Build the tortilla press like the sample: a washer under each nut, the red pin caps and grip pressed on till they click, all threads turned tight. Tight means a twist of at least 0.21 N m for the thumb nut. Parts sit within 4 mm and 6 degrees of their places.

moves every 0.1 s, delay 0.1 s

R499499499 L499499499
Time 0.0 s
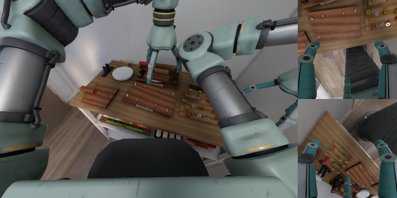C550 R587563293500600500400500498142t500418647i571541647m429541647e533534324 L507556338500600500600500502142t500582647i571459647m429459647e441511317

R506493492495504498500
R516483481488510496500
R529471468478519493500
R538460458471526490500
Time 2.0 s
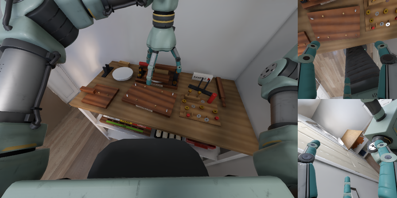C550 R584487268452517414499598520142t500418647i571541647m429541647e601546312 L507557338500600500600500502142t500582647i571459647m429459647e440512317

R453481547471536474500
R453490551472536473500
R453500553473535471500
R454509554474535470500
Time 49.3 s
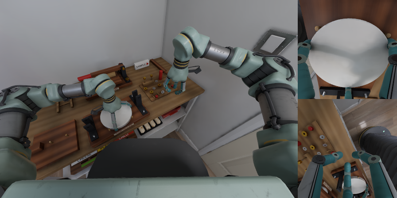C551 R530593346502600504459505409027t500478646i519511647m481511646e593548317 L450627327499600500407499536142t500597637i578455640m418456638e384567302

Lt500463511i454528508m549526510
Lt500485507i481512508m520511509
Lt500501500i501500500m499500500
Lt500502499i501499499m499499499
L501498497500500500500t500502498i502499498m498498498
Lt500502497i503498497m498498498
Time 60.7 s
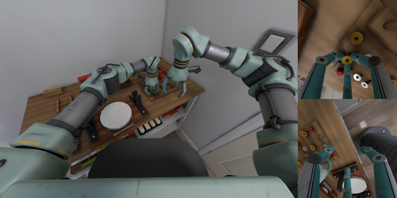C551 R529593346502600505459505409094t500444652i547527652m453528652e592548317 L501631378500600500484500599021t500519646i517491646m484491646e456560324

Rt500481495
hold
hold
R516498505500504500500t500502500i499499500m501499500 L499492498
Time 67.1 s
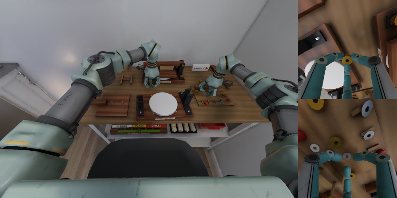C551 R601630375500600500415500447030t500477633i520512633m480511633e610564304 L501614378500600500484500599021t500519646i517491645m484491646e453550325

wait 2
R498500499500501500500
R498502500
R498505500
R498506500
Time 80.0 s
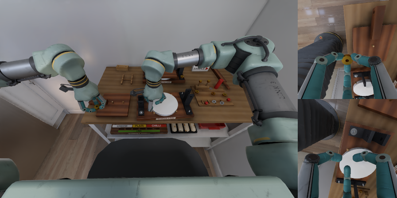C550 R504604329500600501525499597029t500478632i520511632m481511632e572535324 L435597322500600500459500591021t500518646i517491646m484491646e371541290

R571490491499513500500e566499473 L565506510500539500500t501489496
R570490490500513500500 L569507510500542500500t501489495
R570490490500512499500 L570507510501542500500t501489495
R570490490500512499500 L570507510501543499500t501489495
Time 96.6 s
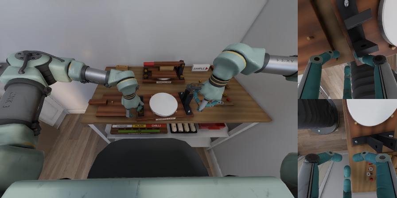C550 R560597322500600500557500582029t500478632i520511632m481511632e623534291 L474622332499600507598499521043t500528646i526485647m474485646e408543319

L519499486t500506502
L513499483t500505501
L507499486t500502500
hold
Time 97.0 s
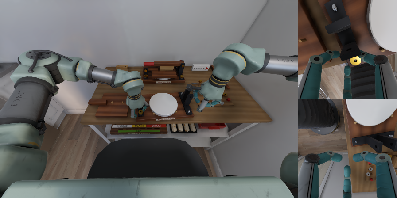C551 R560597322500600500557500582029t500478632i520511632m481511632e622534290 L480622330499600507598499521048t500535648i526485647m474485646e413544320

Lt500498499
Lt500497499
Lt500496499
Lt500495499
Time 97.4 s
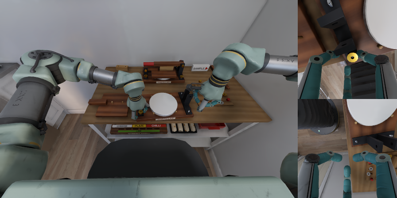C550 R559597322500600500557500582029t500478632i520511632m481511632e622534291 L481622329499600507598499521048t500535647i526485647m474485646e414544321

L499499494t500495499
L498500487t500495499
L494500482t500494499
L489500481
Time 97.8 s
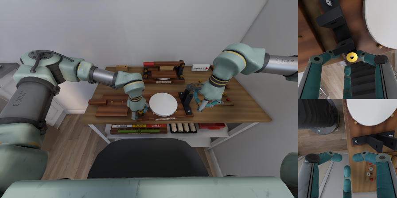C550 R559597322500600500557500582029t500478632i520511632m481511632e622534290 L481622328500600507598499521047t500534647i526485647m474485646e414544321

L482500485t500494499
L476499491t500494498
L475499502
L479499511t500495499
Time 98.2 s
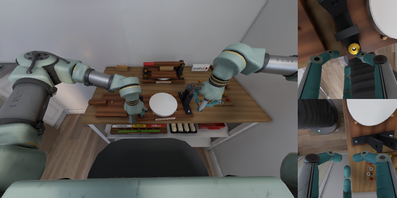C550 R559597322500600500557500582029t500478632i520511632m481511632e622534291 L477623323500600507598499521046t500531647i526485647m474485646e410544320

L486499519t500500501
L494499522t500503501
L503499522t500504501
L512499519
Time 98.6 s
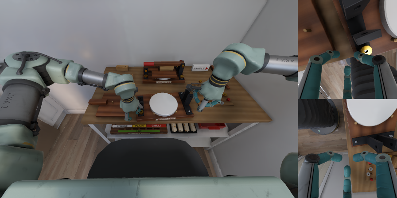C550 R560597322500600500557500582029t500478632i520511632m481511632e623534290 L472623328499600507598499521043t500527646i526485647m474485646e406544318

L519499511t500505501
L522499502t500505501
L521499492t500506501
L518499485t500506501
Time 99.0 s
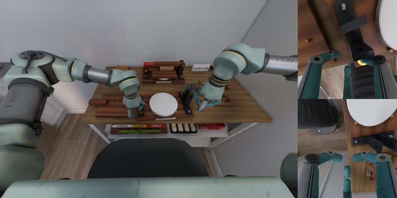C550 R560597322500600500557500582029t500478632i520511632m481511632e623534290 L476622333499600507598499521043t500528646i526485647m474485646e410544320

L513499484500501500500t500505501
L507499487
Lt500499500
Lt500498500
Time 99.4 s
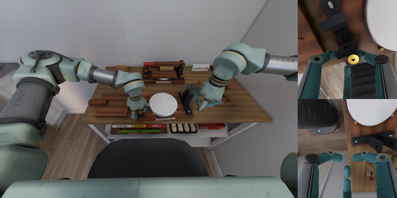C551 R559597322500600500557500582029t500478632i520511632m481511632e622534290 L481623329499600507598499521048t500535647i526485647m474485646e414544321

Lt500497499
Lt500496499
Lt500496499
L499499493t500496499
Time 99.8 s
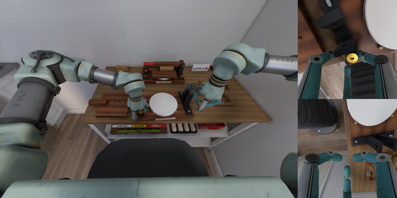C550 R560597322500600500557500582029t500478632i520511632m481511632e622534290 L481623329499600507598499521047t500534647i526485647m474485646e414544321

L498498487t500496499
L493499482t500496499
L488499481t500495499
L481499485
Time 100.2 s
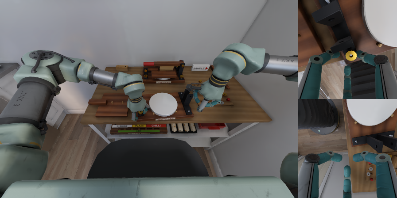C550 R559597322500600500557500582029t500478632i520511632m481511632e622534290 L481622326500600507598499521047t500533647i526485647m474485646e414544321

L476499491t500494499
L476499502
L479499512
L487499519t500501500
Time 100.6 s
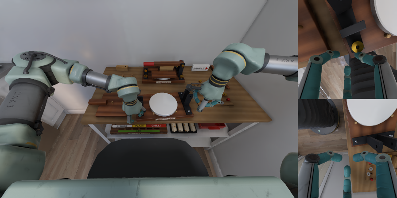C550 R559597322500600500557500582029t500478632i520511632m481511632e622534291 L475623323499600507598499521044t500528646i526485647m474485646e408544319

L494499523t500503500
L504499521t500503501
L512499519t500505501
L519499510t500505501
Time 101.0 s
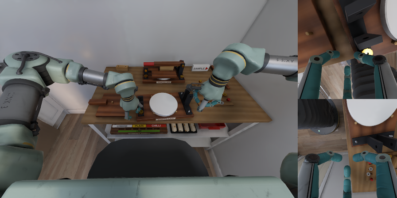C550 R560597322500600500557500582029t500478632i520511632m481511632e623534291 L473623330499600507598499521043t500528646i526485647m474485646e406544318

L522499502
L522499493t500508502
L518499486t500506502
L514499483t500508502
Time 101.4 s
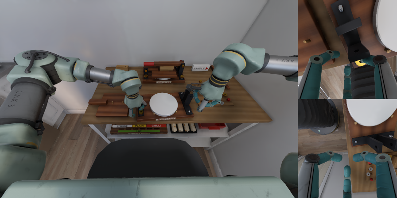C551 R560597322500600500557500582029t500478632i520511632m481511632e623534290 L478623332499600507598499522043t500528645i526485647m474485646e411544320

Lt500507502
hold
Lt500500501
Lt500496499
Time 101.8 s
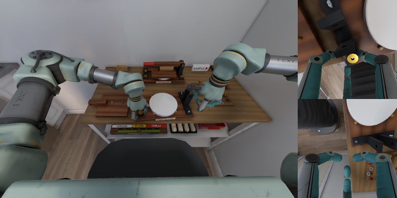C550 R559597322500600500557500582029t500478632i520511632m481511632e622534290 L481622329499600507598499521049t500536648i526485647m474485646e414544321

Lt500495499
hold
Lt500495498
L499499499500497500500t500497499i496503500m504502500
